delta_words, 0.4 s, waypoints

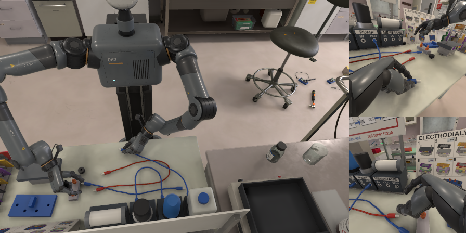R -363 984 377, 68 74 4, 6 0 -100, 19, tips 26 20 124, 26 72 125, 6 40 65, -13 38 59. L -196 1064 617, -67 74 6, 10 0 100, 0, tips 25 -42 123, 25 -65 127, 6 -40 65, -13 -38 59. Base. Camera 1937, 5 78 62, 100 -6 0

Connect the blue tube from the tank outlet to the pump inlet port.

R right 0 close 1t500500500i500500500m500500500r500500500 L right 25 up 72 near 32 tipaway 6 ccw 25t500487495i499512497m500500500r500500501 B500500500
